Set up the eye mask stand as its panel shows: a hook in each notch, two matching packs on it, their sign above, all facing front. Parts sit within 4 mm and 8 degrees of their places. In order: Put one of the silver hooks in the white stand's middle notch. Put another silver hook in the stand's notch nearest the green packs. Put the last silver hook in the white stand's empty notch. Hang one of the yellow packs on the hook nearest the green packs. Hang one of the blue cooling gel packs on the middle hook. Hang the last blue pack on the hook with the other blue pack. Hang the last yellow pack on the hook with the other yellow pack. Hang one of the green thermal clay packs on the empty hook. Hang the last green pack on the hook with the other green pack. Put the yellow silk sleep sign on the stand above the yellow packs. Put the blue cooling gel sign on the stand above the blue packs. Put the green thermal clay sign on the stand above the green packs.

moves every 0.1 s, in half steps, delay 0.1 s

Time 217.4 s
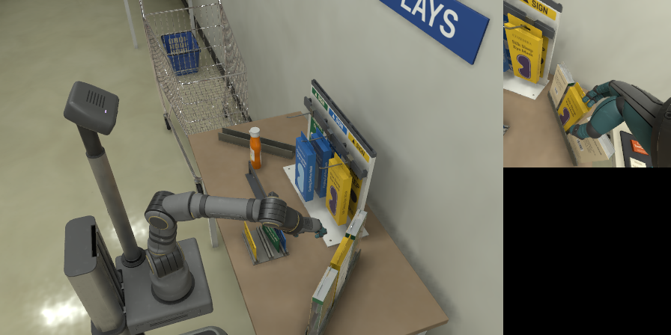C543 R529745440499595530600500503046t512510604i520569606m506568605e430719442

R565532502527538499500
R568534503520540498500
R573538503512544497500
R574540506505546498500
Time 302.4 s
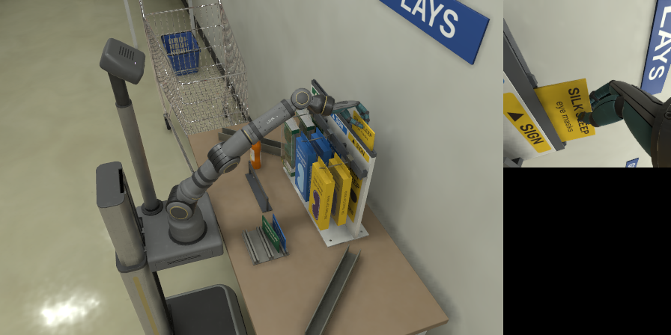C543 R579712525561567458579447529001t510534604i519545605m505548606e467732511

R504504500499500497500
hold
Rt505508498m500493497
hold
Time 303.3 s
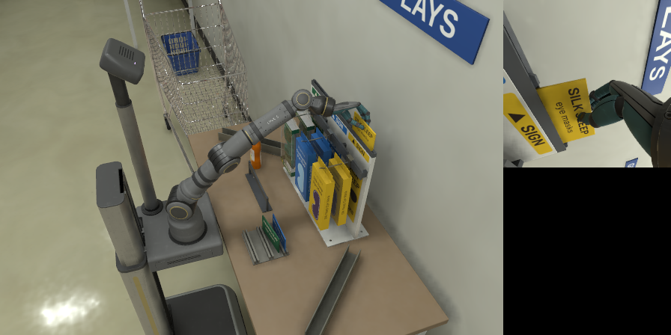C543 R580713525561567457579446529002t510532604i520545605m506549607e467732511

R502500501500500500500t500498500i500502500m500502499
Rt500497500i500503500m500502499
Rt501494500i500506500m500506499
Rt502489500i500511500m500510499
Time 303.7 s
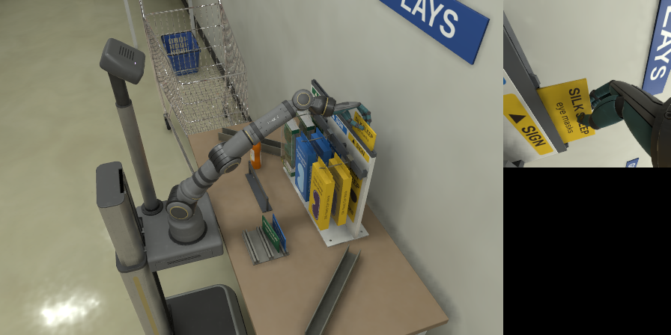C543 R580713525561567457579446529007t510530604i520548605m506551606e467733511

Rm500508499
hold
Rt501497500m500501500
hold
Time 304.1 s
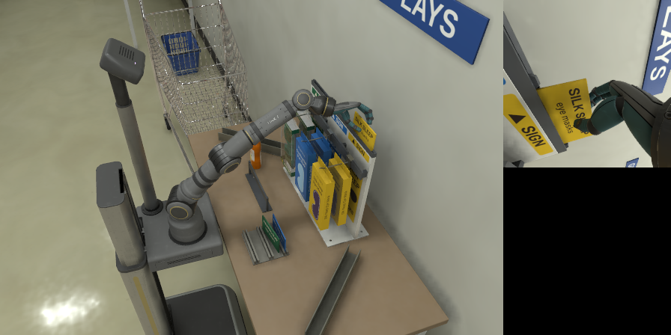C543 R580713525561567457579446529026t512520604i520558605m506559605e467733511

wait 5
R501496498501500498500
R501492498502500496500
R499488497503500493500
R499484497502500490500
R499480497505500485500
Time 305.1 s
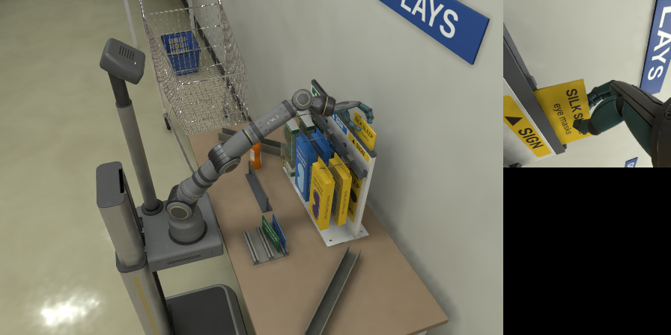C543 R580712525562566458578444528027t512520604i520558605m506559605e467732511

R499476497505500483500
R493472497508500477500
R483472495508500477500
R461478485
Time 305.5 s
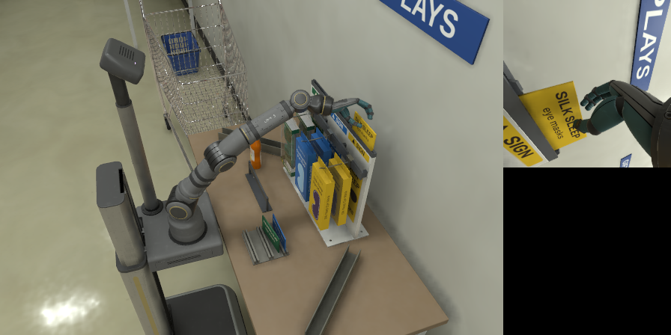C543 R580707525569560460572435526027t512520604i520558605m506559605e464730509

R440488478502498494500
R421502472502498505500
R413514469502494510500
R415528470507490514500
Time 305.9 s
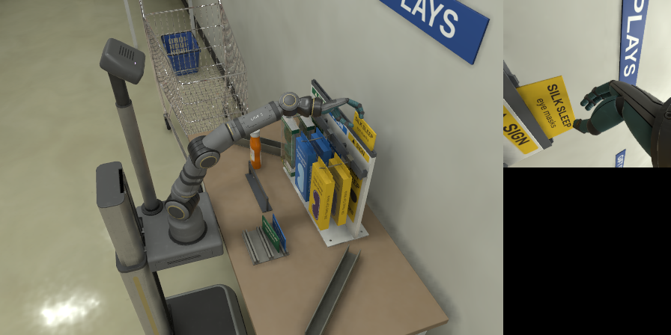C543 R570706521572558462569432526027t512520604i520558605m506559605e451723507

R422542473512486514500
R431552474516484513500
R437556475519482512500
R438556471521480511500
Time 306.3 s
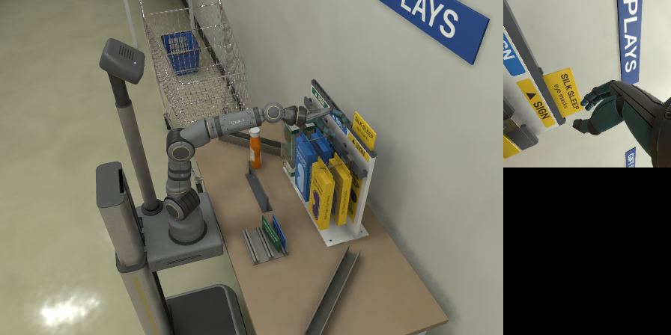C543 R557713517570565470572436528027t512520604i520558605m506559605e433718511

R438558471523478512500
R431568468527474514500
R426582466530470515500
R426592464531468518500
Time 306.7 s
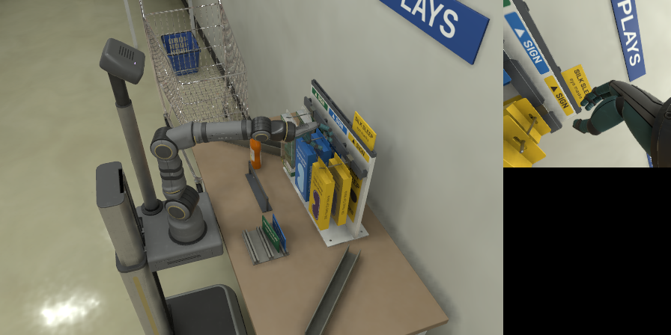C543 R547723514568573488572437529027t512520604i520558605m506559605e421718512

R434600467533466519500
R447606472533466519500
R457612479533464519500
R470616485533466519500
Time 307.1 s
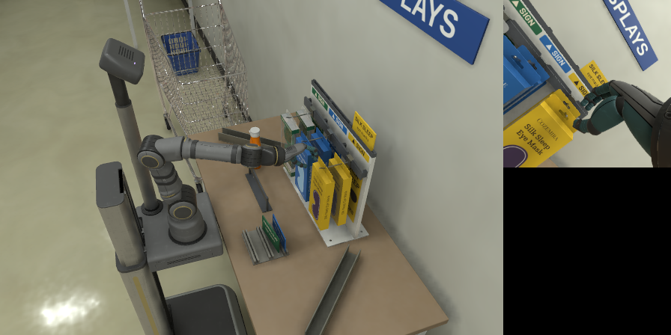C543 R535740510560579514573439531027t512520604i520558605m506559605e412719504

R479618489531466518500
R490620493531466520500
R497622497531466518500
R501624498531466520500
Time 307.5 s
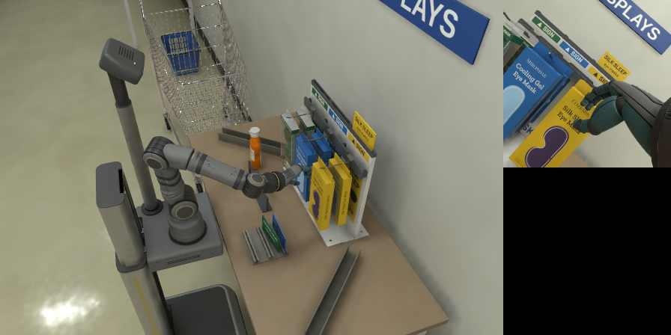C543 R531759509547580538573441535027t512520604i520558605m506559605e418718501

R504622500529468519500
R511612500525472517500e649526529
R520596504520478513500
R524570506
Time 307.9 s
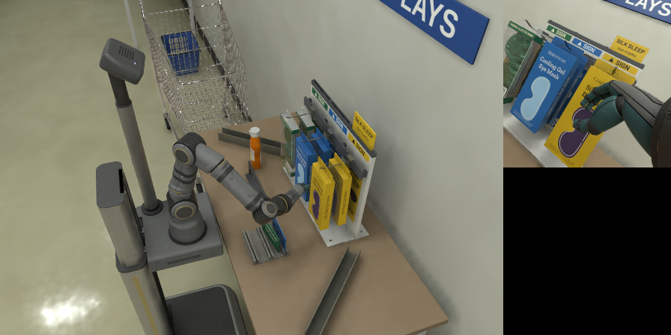C543 R531778510530576557572442538027t512520604i520558605m506559605e440719507

R525544509
R517522507
hold
hold
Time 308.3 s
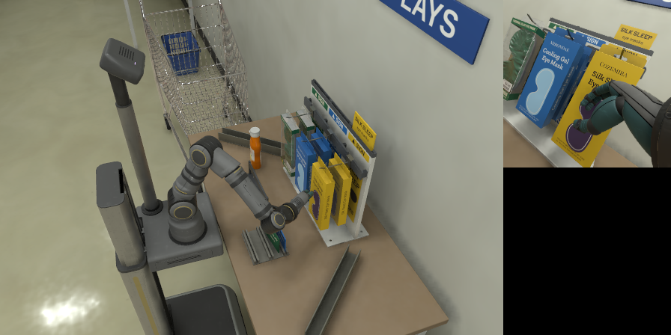C543 R535786511526574562572443539027t512520604i520558605m506559605e453724508

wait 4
R504500502
R508500501
R514500504
R515500505
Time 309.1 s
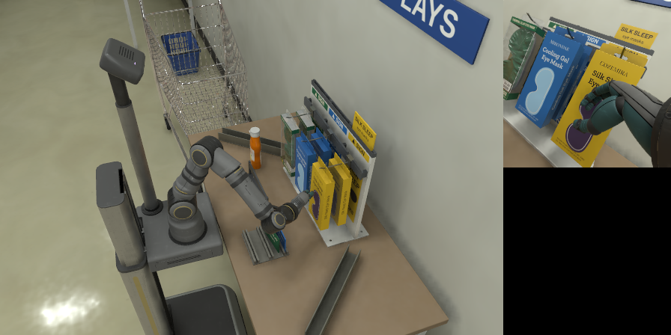C543 R535786511526574562572443539027t512520604i520558605m506559605e453724508

R514498504
R509498504
R507498503
R506500502
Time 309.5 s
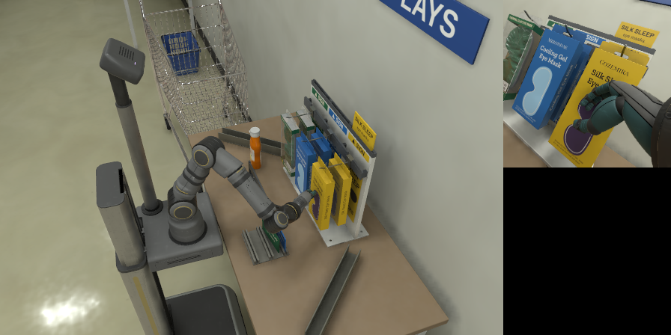C543 R537786512526574562572443539027t512520604i520558605m506559605e455725509

hold
hold
R503500499
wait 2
R502500501
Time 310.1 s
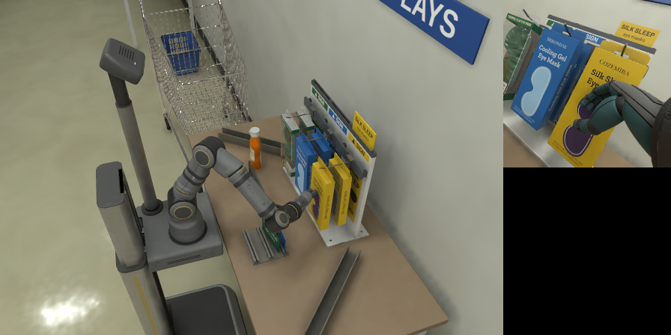C543 R538786512526574562572443539027t512520604i520558605m506559605e455725509

hold
R502500501
hold
R503500499
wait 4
R502498501
hold
hold
R502500501
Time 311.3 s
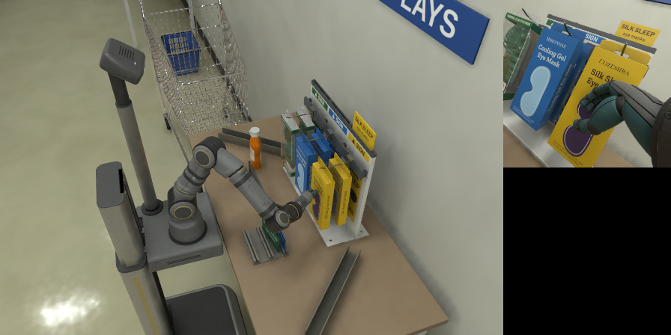C543 R538786512526574562572443539027t512520604i520558605m506559605e455725509

R504500500
hold
hold
R502500501
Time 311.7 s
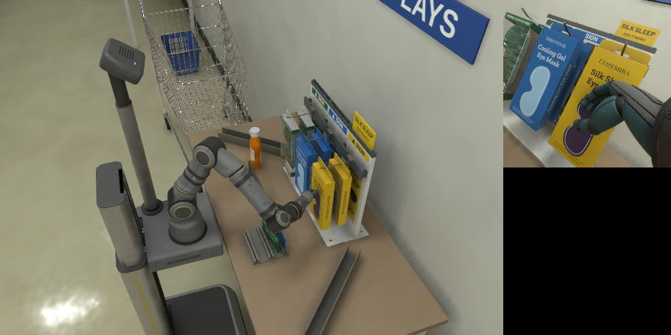C543 R539786512526574562572443539027t512520604i520558605m506559605e456725509

R502500501
hold
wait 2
R493500497t500506500i500496500m499495500
R481500494
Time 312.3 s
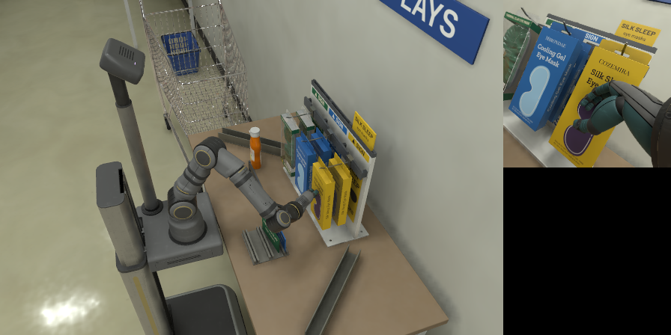C543 R539786512526574562572443539027t512520604i520558605m506559605e456725509

R460504487496502505500m500495500
R444510482491504511500t500501500m500498500
R439518480483508519500t501504499i500499500m500498499
R444526484477512527500t500501500m500498500
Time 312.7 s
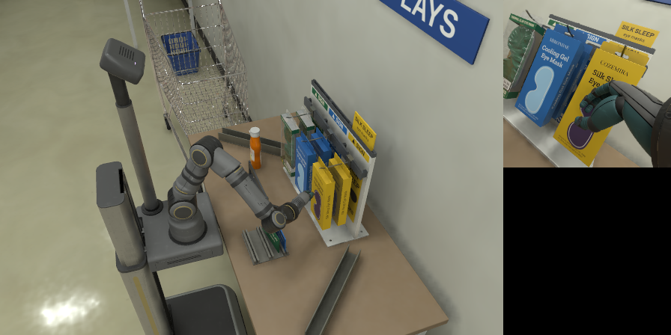C543 R534786511525576560574445539017t512525604i520554605m505554605e452723508

R449530487475514533500t500501500m500499500
R453534488473514536500t500504499i500498500m500498500
R455534487475514537500t500500501i500499500m500499500
R457534488475514537500t500501500
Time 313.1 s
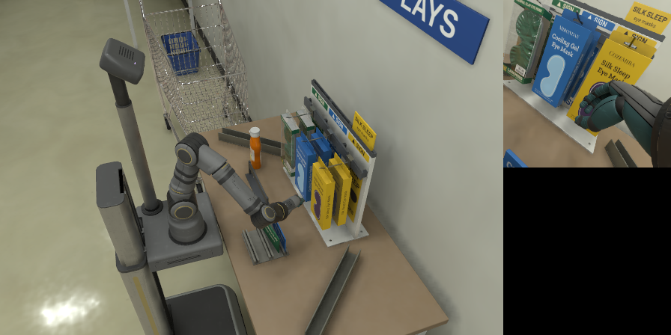C543 R525791508516586548584463539014t513527604i520554605m505553605e441720507

R459536489475514537500t500505499i500498500m500497499
R461540490478514536500t500499500i500499500m500501500
R465552489481514533500m500501500
R474560491486512527500
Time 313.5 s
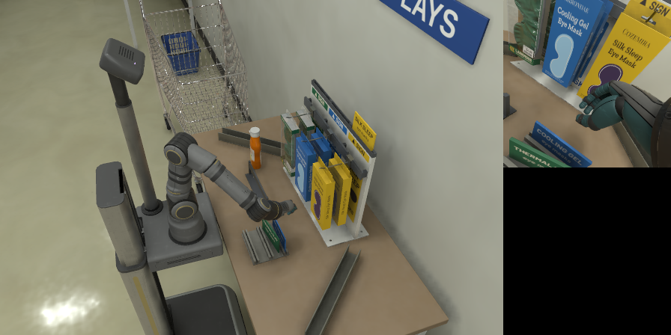C543 R517798506500593536592486536009t513530604i520552605m505551605e433718506

R483556493490506518500
R491544496
R496526498
hold
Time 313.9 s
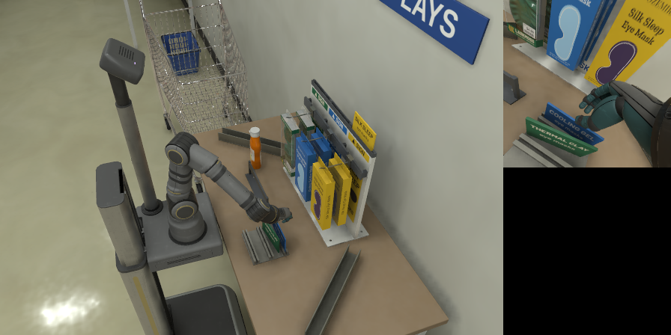C543 R513806504491595530595499532013t513527604i520552605m505552605e435718506

hold
hold
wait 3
R502504501494502499500
R503510503486502496500
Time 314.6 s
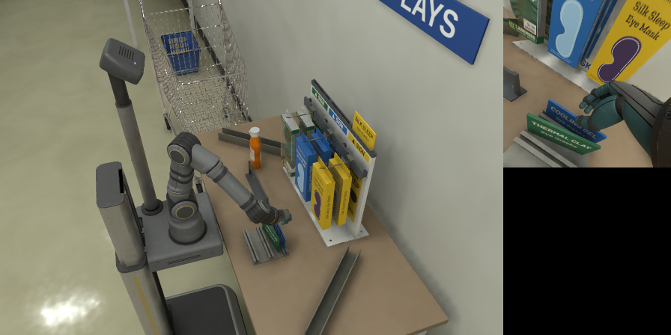C543 R513808504490595529595500532013t513527604i520552605m505552605e436719507

R504516506477502492500
R504522506472500490500
R505530504477500492500
R504534502485500495500
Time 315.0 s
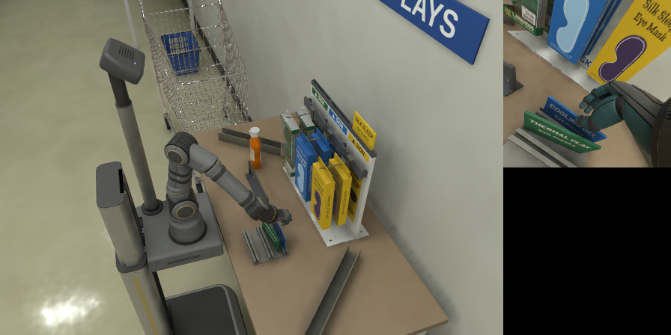C543 R513810505494598520595500531013t513527604i520552605m505552605e434718506

R504532502
R502528501t500503500i500498500m500498500
R500518500t500505500i500496500m500496500
Rm500496500
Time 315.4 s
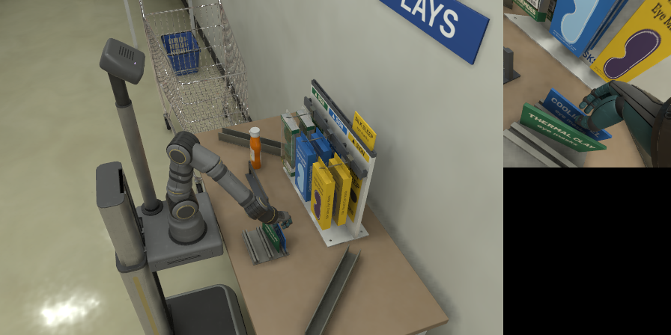C543 R514816505496599513595500531012t513527604i520552605m505552605e436719507

R499504497t500505500i500496500m500496500
R499502497t500505500i500496500m500496500
Rt500502500i500496500m500496500
Rt500499500i500498500m500495500
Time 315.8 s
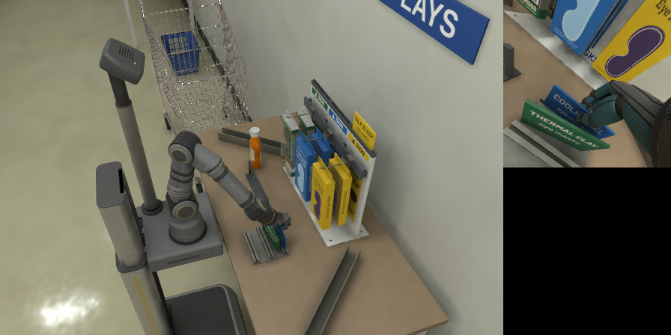C543 R513817505496599513595500531003t513532605i520547605m505547605e437719508

Rt500504498i500499499m500499499
Rt501510497i499498499m500499499
Rt501512496m500499498
R500500500t501509497i499497499
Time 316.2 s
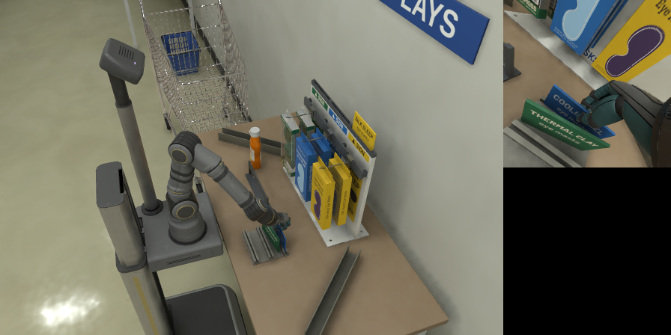C543 R513817505496599513595500531001t513532604i520546605m506546605e437719508

Ri499496498m499496498
hold
hold
R502490501
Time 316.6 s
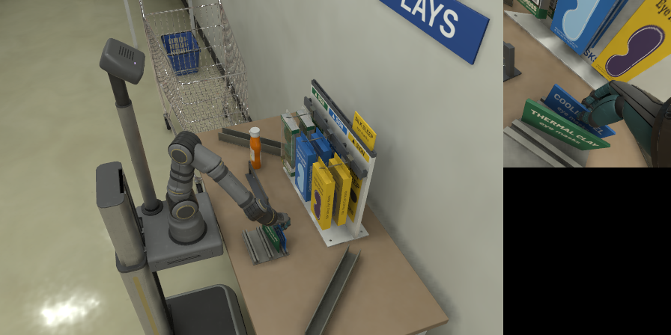C543 R513817505496599513595500531001t513534604i519547605m505547605e437719508

R502476501
R503454499
R501434498
R500420500
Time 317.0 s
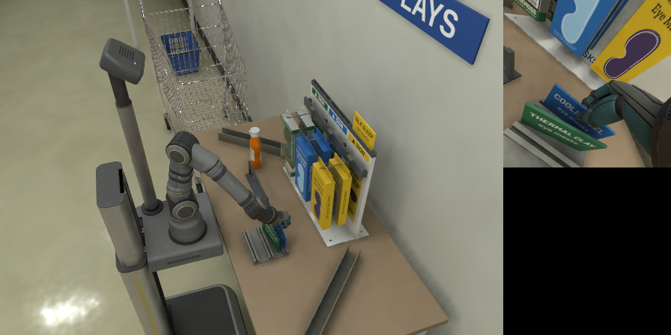C543 R513814505496599513595500531000t513534604i519547605m505547605e434718507

R500410504501500498500
R502398516502500494500
R503386528505500489500
R504376541505500483500
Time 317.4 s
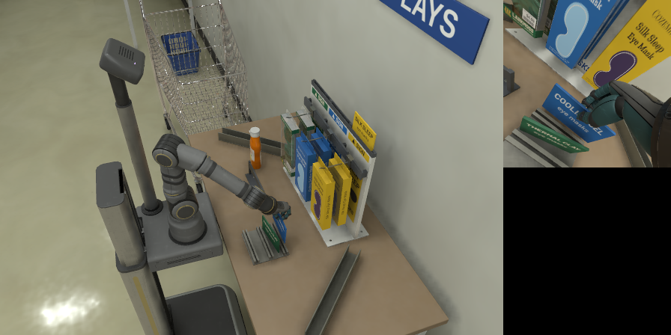C543 R513800506497599514595499531000t513534604i519547605m505547605e423718503

R505372548506500481500
R504372552507500479500
R506372553507500479500
R506372553508500477500
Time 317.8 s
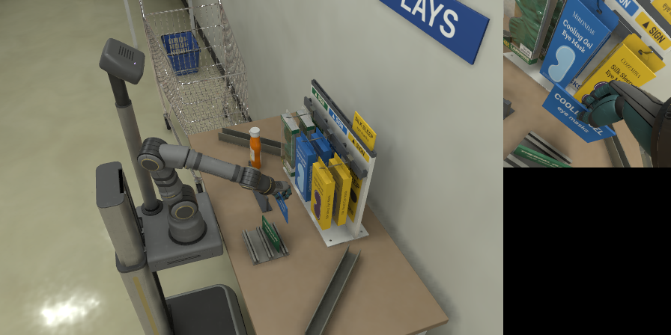C543 R514780513507598516595489531000t513534604i519547605m505547605e412720501

R506370553508500477500
R505370554508500477500
R506370553510500478500t500507498i500496499
R511372555507500479500
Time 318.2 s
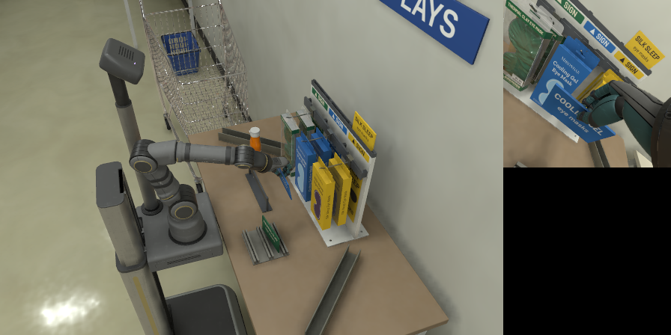C543 R515759521519596520592476530000t513534604i519547605m505547605e405721501

R517374555509500480500
R531380559507500479500
R544386560507500479500
R559394560507500479500
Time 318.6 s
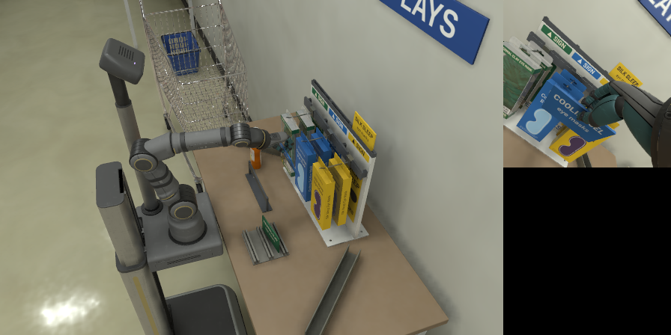C543 R518738530530592524589464528001t512533604i520546605m505547605e405721503

R570400561508500482500
R581408564507498483500
R589414562506498485500
R594424560506500485500
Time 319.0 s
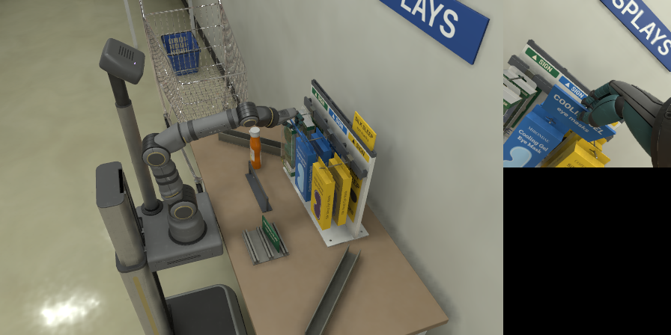C543 R528721541539588527585454527001t512533604i520546605m505547605e416718506

R595432558506500485500
R595446552506500487500
R595458548505500489500
R592474540
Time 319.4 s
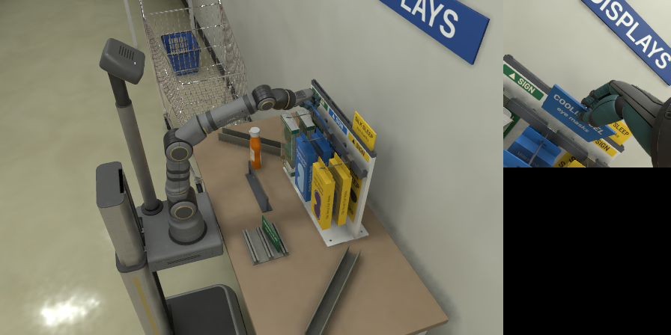C543 R543709550545584529581447526001t512533604i520546605m505547605e433718511

R583486534503500493500
R568496523
R550498515
R529500508
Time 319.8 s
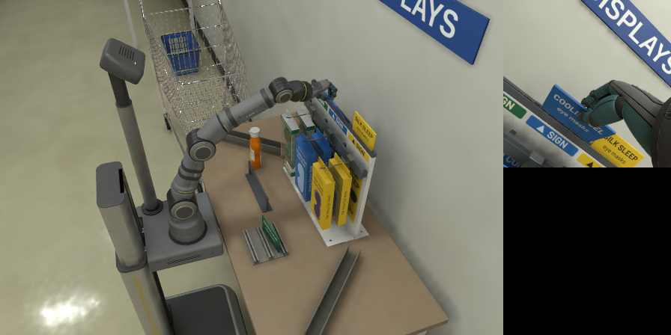C543 R557706556548582531579444525001t512533604i520546605m505547605e449723515

hold
hold
hold
hold
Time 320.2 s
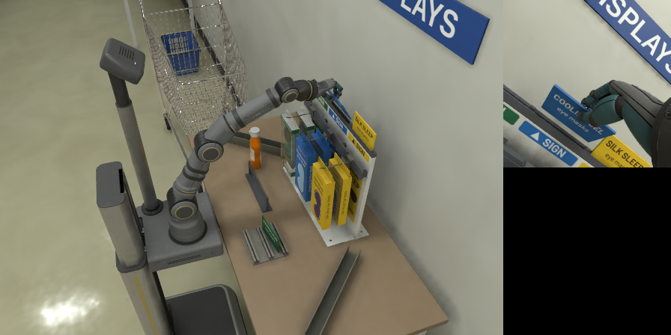C543 R560706558549582531579444525001t512533604i520546605m505547605e454725517

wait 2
R501504498
R498508499
R496514498500502500500
R496516498
R496516498
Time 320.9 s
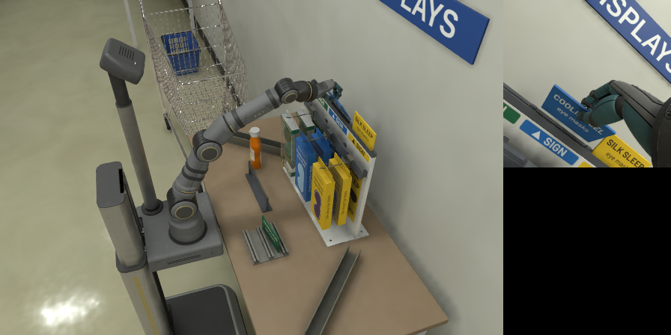C543 R560707558549582531579443525001t512533604i520546605m505547605e452724516

R500516500
R500512500
R500510500
R501508498
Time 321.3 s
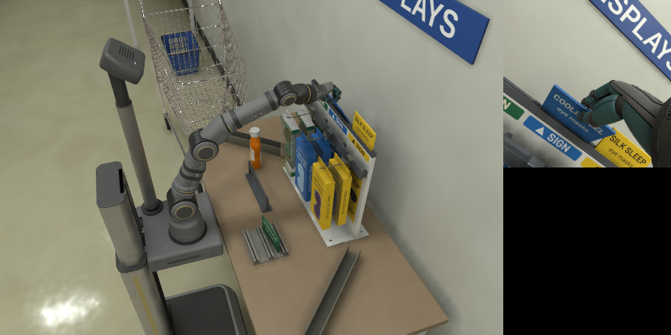C543 R560710558549582530579443524001t512533604i520546605m505547605e450723516

R501508498
hold
hold
hold
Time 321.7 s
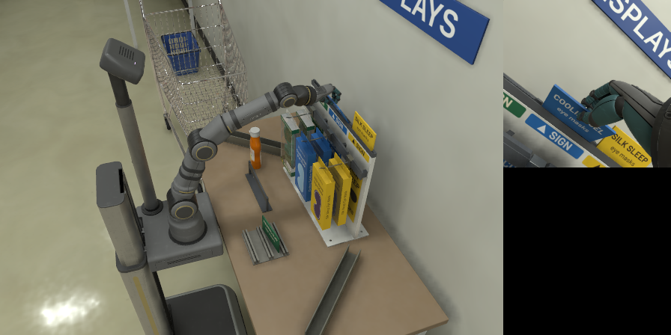C543 R560711558549582530579443524001t512533604i520546605m505547605e449722516

R504500500
R508498501
R512496503
R515496505
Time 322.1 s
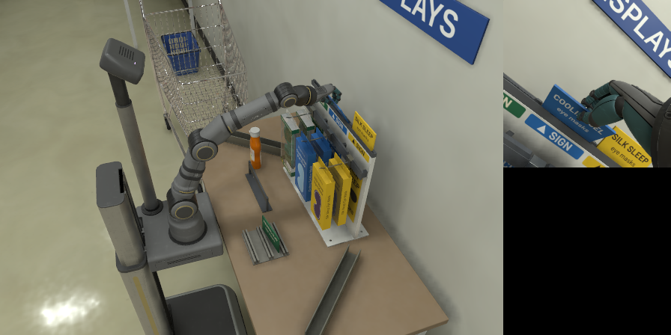C543 R560711558549582530579443524001t512533604i520546605m505547605e450723516

R518496503502500501500
R520494504
R522496505
R522498505i499495498
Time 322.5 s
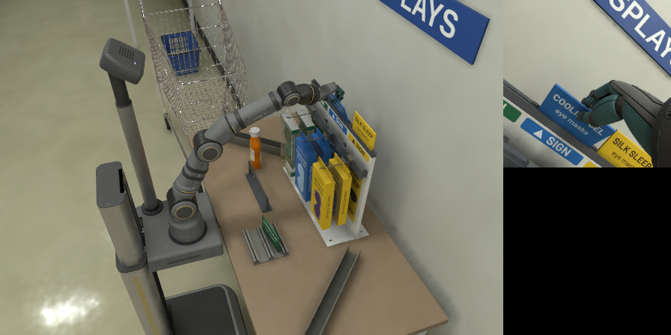C543 R563710559549582531579443524001t512533604i520547605m505547605e453724517

R521500507
R521500507
R519504506
R518506503
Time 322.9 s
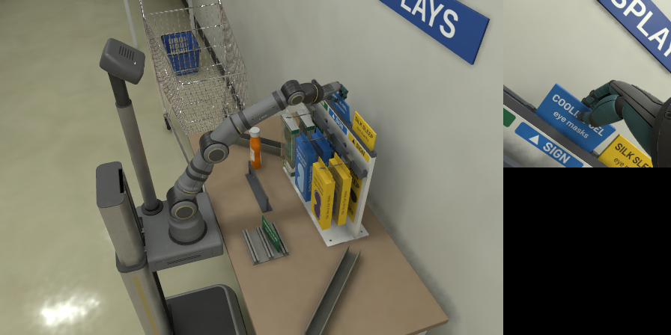C543 R566710560549582531579444524001t513533604i520547605m505547605e458727518

R514508502
R513508501
hold
hold
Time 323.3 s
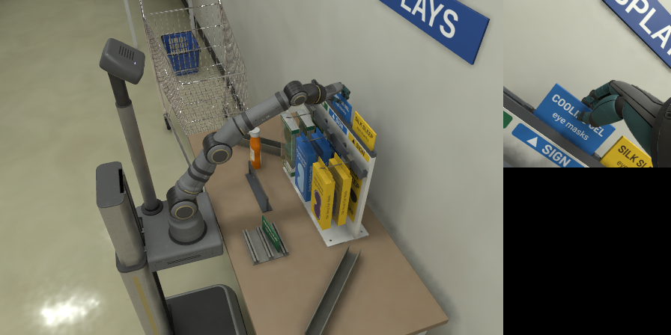C543 R568712560549582531579444524002t513533604i520548606m505547605e461729519

hold
Rt501505498i499495498m500497498
Rt500502499i499498499m500499499
Rt500499500i500501500m500501500
R502502501t500499500i500501500m500501500
Rt500498500i500502500m500502500
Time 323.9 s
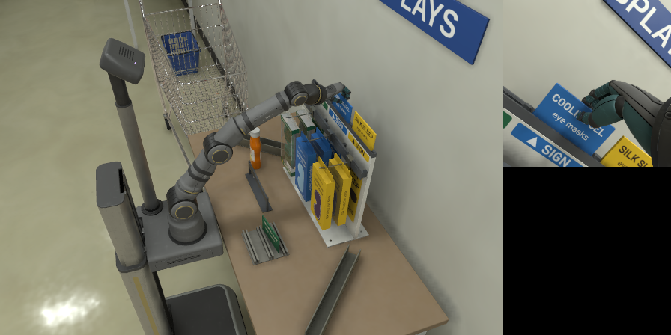C543 R568712560549582531579444524003t513533604i520549606m505548605e461729519

Rt500497500i500502500m500502500
Rt500493500i500505500m500506500
Rt500487500i500510500m500510500
Rt500490500i500507500m500508500
